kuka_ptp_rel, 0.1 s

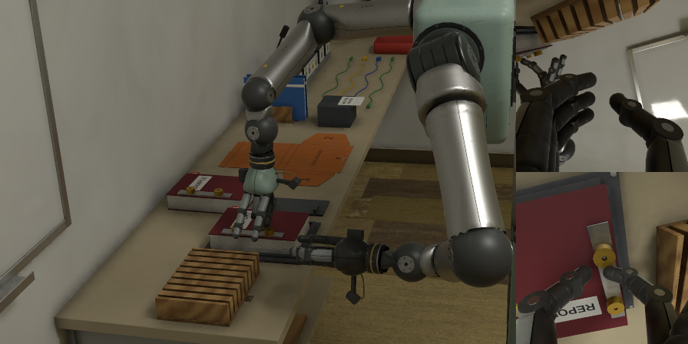R joints 85 15 -110 91 -65 -6 82, 506 -31 78, 3 6 -100, 13 99 7, 11, tips 0 -20 145, 23 102 129, 0 9 143, -23 102 129. L joints -23 52 -65 122 66 9 -92, 358 199 138, 98 -18 -7, 20 91 37, 15, tips 0 18 144, 23 -15 146, 0 -15 146, -23 -15 146. Torso joints 798. Base. Camera -30 1720 956, 27 -89 -38, -96 -27 -6

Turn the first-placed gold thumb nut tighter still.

R: GRIP(13.8)
R: SET_thumb({thumb_x 0.0, thumb_y 1.4, thumb_z 0.0})
L: GRIP(14.9)
